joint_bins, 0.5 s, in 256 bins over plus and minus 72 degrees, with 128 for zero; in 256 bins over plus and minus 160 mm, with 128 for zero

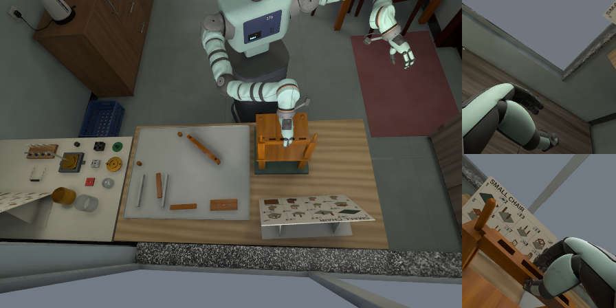R joints 83 25 -38 63 70 -119 100, 661 -113 1136, 4 1 -100, 92 -40 4, 15, tips 13 22 104, 19 50 106, 3 51 105. L joints 30 91 -12 116 66 -76 73, 519 441 1163, 38 24 -89, -89 -16 -42, 43, tips 12 -11 105, 17 -67 106, 4 -67 106. Torso joints 294. Base. Camera 1004 -351 2007, -39 1 -92, 31 94 -12

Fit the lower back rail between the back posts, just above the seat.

120 128 125 131 121 136 128 2 128 128 128 128 128 128 128 128 128 128 128 128 128 128 128 128 137 128 128 128 128 128 128 128 128 128 128 128 128 128
